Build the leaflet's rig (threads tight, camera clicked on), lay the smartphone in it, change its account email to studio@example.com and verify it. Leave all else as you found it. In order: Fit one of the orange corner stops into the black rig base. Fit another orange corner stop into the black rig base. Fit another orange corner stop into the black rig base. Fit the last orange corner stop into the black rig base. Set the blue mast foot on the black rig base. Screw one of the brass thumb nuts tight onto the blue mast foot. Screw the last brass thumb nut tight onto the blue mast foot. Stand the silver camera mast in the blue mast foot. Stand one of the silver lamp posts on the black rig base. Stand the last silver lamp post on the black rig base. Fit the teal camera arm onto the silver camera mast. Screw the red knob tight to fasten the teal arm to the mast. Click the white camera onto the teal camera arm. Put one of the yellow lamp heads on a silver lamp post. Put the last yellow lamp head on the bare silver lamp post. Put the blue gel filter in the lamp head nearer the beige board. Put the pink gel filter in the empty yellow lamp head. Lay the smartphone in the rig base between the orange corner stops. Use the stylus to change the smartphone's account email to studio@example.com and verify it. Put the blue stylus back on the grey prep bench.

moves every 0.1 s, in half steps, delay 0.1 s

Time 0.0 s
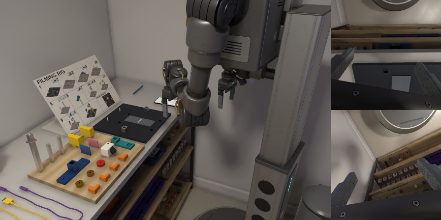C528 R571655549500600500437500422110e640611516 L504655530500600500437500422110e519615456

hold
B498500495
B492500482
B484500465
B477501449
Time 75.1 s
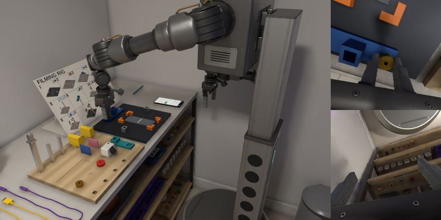C528 R556672584500600500448500414110e630628561 L421667542500600500470500405025e443572492

L500502500500594500500
L500502500500614500500e494472506
L500502500500612500500
L500502500500612500500
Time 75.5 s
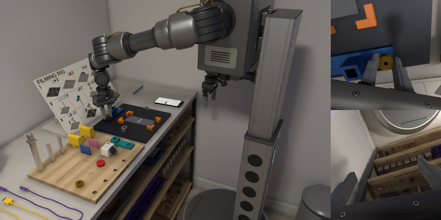C528 R557672584500600500448500414110e630628561 L421667542500600500419500442025e442568493

L500502500500614500500
L500502497500614500500
L500502497500614500500e498472510
L499502499500614500500
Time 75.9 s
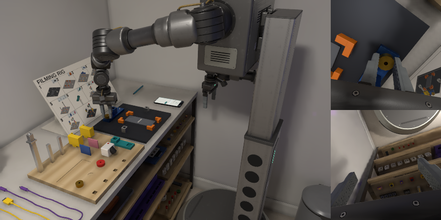C528 R556672584500600500448500414110e630628561 L421667542500600500402500522025e442563495

L499502499500614500500
L499502499500614500500e501492501
L499502499500612500500e500502500
L499502499500612500500e500504500
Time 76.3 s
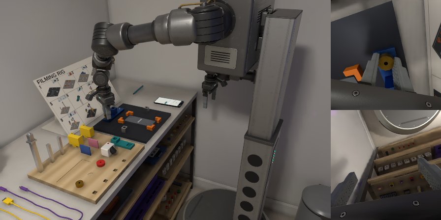C528 R556672584500600500448500414110e630628561 L422668542500600500452500587025e442559498

L499502499500614500500e501504496
L499502499500612500500e501504496
L499502499500612500500e501500499
L499502499500614500500e501500501
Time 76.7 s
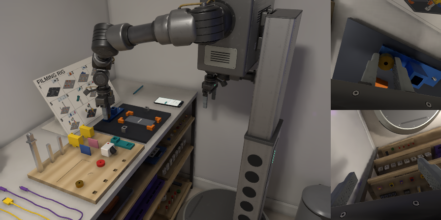C528 R556672584500600500448500414110e630628561 L422668542500600500532500595025e442560498

L499502499500614500500e501498499
L497502500500614500500e501502499
L497502500500616500500e501500499
L497502500500614500500e501502499
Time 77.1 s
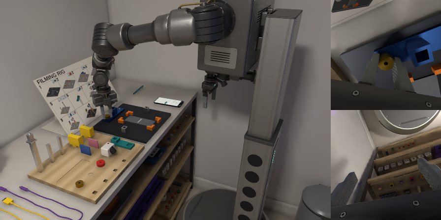C528 R556672584500600500448500414110e630628561 L421668542500600500592500539025e442560498

L497502500500614500500e501500499
L497502500500612500500e500502500
L499502501500614500500
L500502500500614500500e500496503
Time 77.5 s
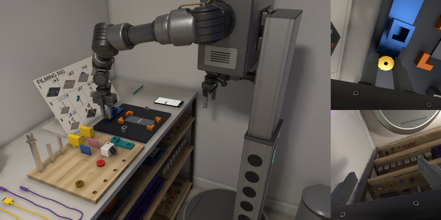C528 R557672584500600500448500414110e630628561 L421668542500600500590500457025e442560498

L500502500500598500511
L500502500500520500500
L500502500500434500500
L500500500500390500500
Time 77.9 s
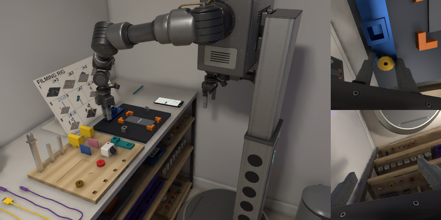C528 R556672584500600500448500414110e630628561 L421668542500600500568500427036e442559498

L500500500500382500500
L500500500500384500500
L500500500500384500500
L500500500500384500500
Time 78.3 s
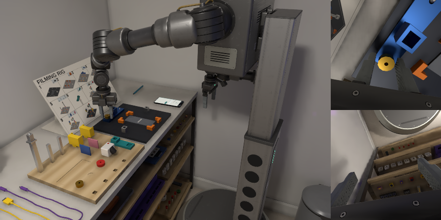C528 R556672584500600500448500414110e630628561 L421668542500600500600500504036e442564495

L500500500500384500500
L500500500500382500500
L500500500500382500500
L500500500500384500500
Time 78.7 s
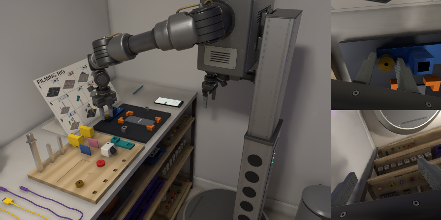C528 R556672584500600500448500414110e630628561 L421668542500600500561500579036e443570493

L500500500500384500500
L500500500500384500500
L501500499500384500500
L500500500500384500500
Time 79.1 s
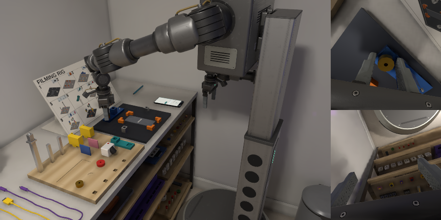C528 R556672584500600500448500414110e630628561 L421668542500600500480500598036e444575491

L500500500500384500500
L501500501500382500500
L500500500500382500500
L500500500499382499500
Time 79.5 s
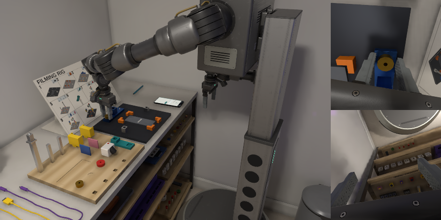C528 R556672584500600500448500414110e630628561 L421668542500600501413500548036e445579490

L500500500500382500500
L501500501500384500500
L500500500500384500500
L500500500500382500500
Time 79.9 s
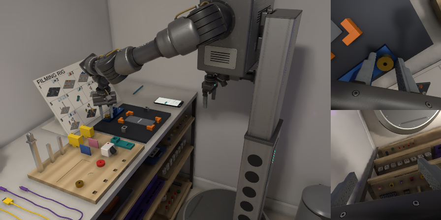C528 R556672584500600500448500414110e630628561 L421668542500600500406500465036e447583490

L500500500500382500500
L500500500500382500500
L500500500500400500464
L501500499500480500500
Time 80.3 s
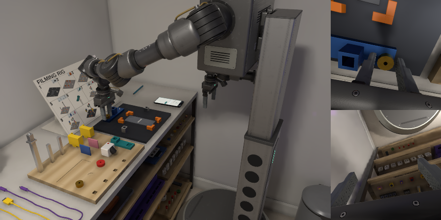C528 R556672584500600500448500414110e630628561 L421668542500600500465500406036e449587490

L501500501500564500500
L499500499500608500500
L499500499500618500500
L499500499500618500500
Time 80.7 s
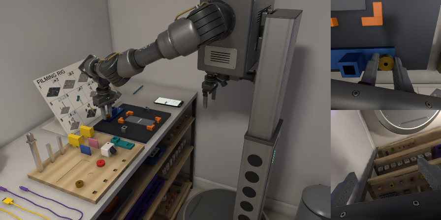C528 R556672584500600500448500414110e630628561 L421668542500600500428500431025e449586490

L499500499500616500500
L500500500500618500500e489476500
L500500500500616500500
L500500500500618500500
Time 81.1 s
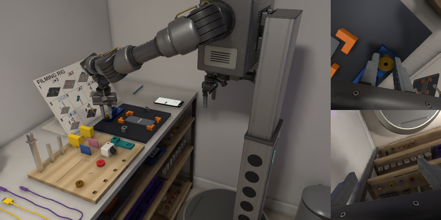C528 R556672584500600500448500414110e630628561 L421668542500600500401500510025e447582490

L500500500500618500500
L499500499500618500500
L499500499500616500500
L499500499500618500500
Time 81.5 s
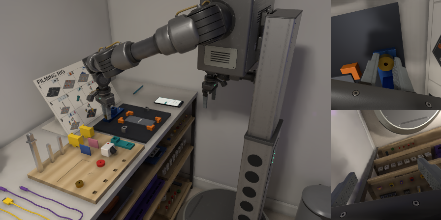C528 R556672584500600500448500414110e630628561 L421668542500600500443500582025e445578491

L499500499500618500500
L500500500500616500500
L500500500500618500500
L500500500500618500500
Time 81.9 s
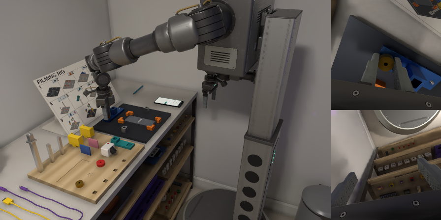C528 R556672584500600500448500414110e630628561 L421668542500600500526500597025e444574492

L499500499500618500500
L499500499500618500500
L499500499500618500500
L499500499500618500500
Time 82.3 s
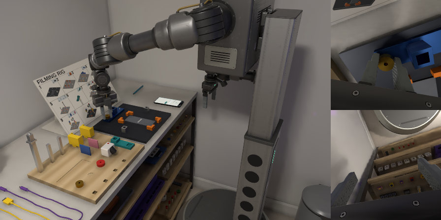C528 R556672584500600500448500414110e630628561 L421668542500600500590500543025e443569494

L499500499500616500500
L499500499500614500500
L499500499500616500500
L499500499500618500500
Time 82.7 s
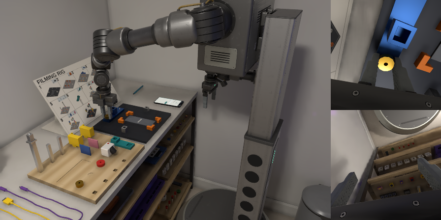C528 R556672584500600500448500414110e630628561 L421668542500600500591500459025e442564496

L499500499500608500500
L499500499500568500500
L499500499500526500500
hold
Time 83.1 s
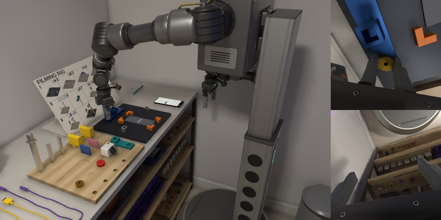C528 R556672584500600500448500414110e630628561 L421668542500600500550500413025e442559498

hold
L499500499500450500511
L499500499500402500500
L500500500500382500500
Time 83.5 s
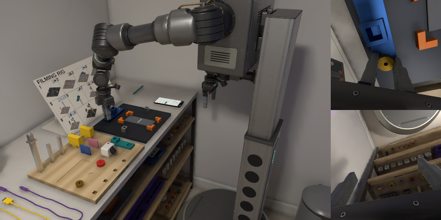C528 R556672584500600500448500414110e630628561 L421668542500600500568500427033e442560498

L501500501500384500500
L501500501500384500500
L500500500500382500500
L500500500500384500500
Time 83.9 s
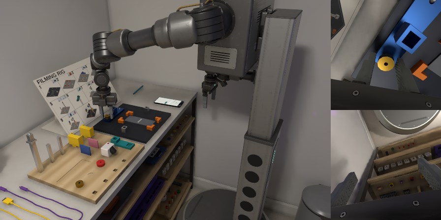C528 R556672584500600500448500414110e630628561 L421668542500600500600500505036e442566495

L500500500500384500500
L500500500500384500500
L500500500500384500500
L501500499500382500500
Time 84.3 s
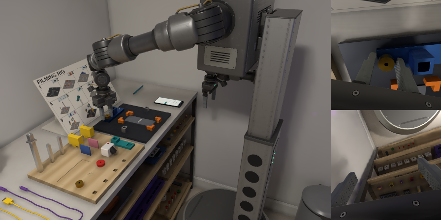C528 R556672584500600500448500414110e630628561 L421668542500600500562500579036e443571493

L500500500500384500500
L500502500500384500500
L500500500500384500500
L500500500500384500500
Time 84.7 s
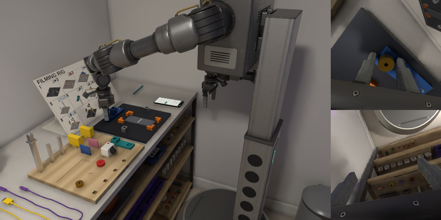C528 R556672584500600500448500414110e630628561 L421668542500600500480500598036e444576491

L500500500500384500500
L501500501500384500500
L501500501500382500500
L500500500500384500500e506510500
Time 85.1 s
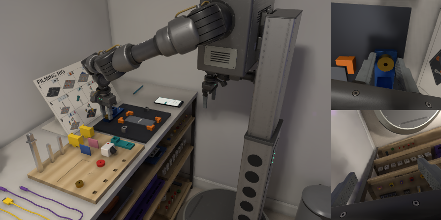C528 R556672584500600500448500414110e630628561 L421668542500600501413500548036e446580490

L500500500500384500500
L500500500500384500500
L501500499500382500500
L500500500500382500500
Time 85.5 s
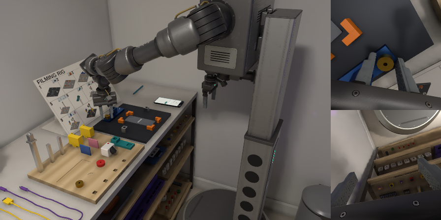C528 R556672584500600500448500414110e630628561 L421668542500600500406500465036e448583490

L500500500500382500500
L500500500500382500500
L500500500500400500464
L500500500500480500500
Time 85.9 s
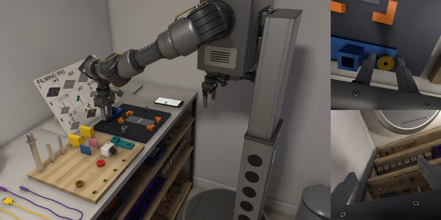C528 R556672584500600500448500414110e630628561 L421668542499600500465500406036e450587491

L500500500500566500500
L499498499500610500500
L500500500500620500500
L500500500500618500500
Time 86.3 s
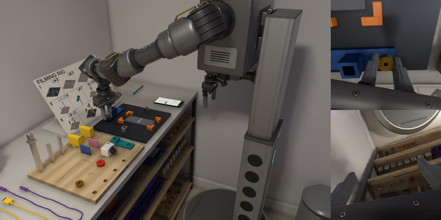C528 R556672584500600500448500414110e630628560 L421668542500600500428500431025e449586491

L499500499500618500500
L499500499500616500500
L499500499500616500500
L499500499500616500500
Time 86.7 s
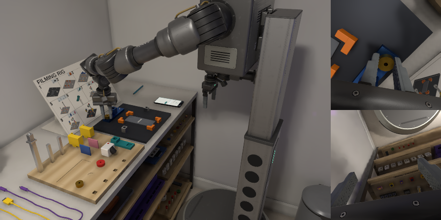C528 R556672584500600500448500414110e630628561 L421668542500600500401500510025e447583490

L499500499500618500500
L499500499500618500500
L499500499500618500500
L499500499500616500500
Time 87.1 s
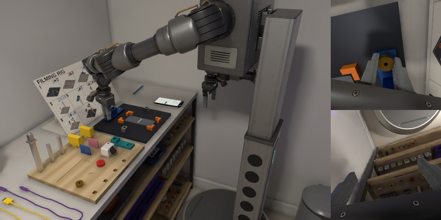C528 R556672584500600500448500414110e630628560 L421668542500600500444500583025e446579491

L499500499500616500500e490472507
L499500499500616500500
L499500499500616500500
L499500499500618500500
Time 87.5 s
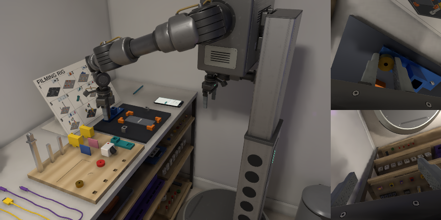C528 R556672584500600500448500414110e630628561 L421668542501600500525500597025e444574492

L499500499500618500500
L499500499500618500500
L499500499500618500500
L500500500500618500500
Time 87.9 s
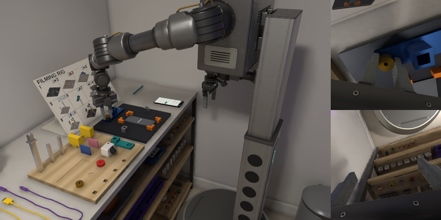C528 R556672584500600500448500414110e630628561 L421669542500600499590500543025e443569494

L500500500500616500500
L500500500500616500500
L500500500500618500500
L500500500500616500500
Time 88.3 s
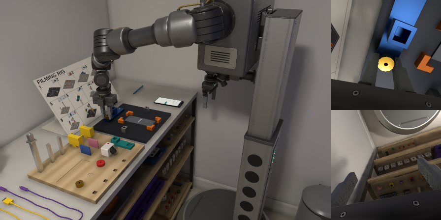C528 R556672584500600500448500414110e630628561 L421669542500600499591500459025e442564496

L500500500500600500511
L500500500500520500500
L500500500500434500500
L500500500500390500500
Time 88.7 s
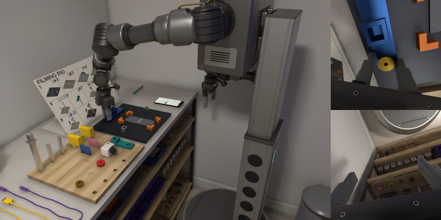C528 R556672584500600500448500414110e630628561 L421669542500600499569500427036e442560498

L499498499500384500500
L499500499500382500500
L500500500500382500500
L500500500500384500500
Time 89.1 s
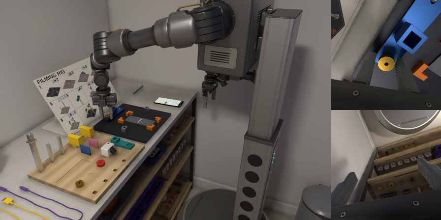C528 R556672584500600500448500414110e630628561 L421669542500600500600500504036e442565495

L500500500500382500500
L500500500500384500500
L500500500499384501500
L500500500499384501500
